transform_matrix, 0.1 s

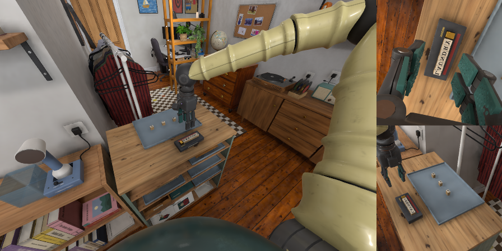R 621 -146 198, 1 1 -100, 94 34 1, 50. Camera 131 -24 613, 73 -20 -66, -26 -97 0
matrix: -0.335 0.942 0.006 0.621 0.942 0.335 0.010 -0.146 0.007 0.009 -1.000 0.198; gripper: 0.050

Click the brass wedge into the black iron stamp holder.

matrix: -0.335 0.942 0.005 0.619 0.942 0.335 0.001 -0.157 -0.001 0.005 -1.000 0.197
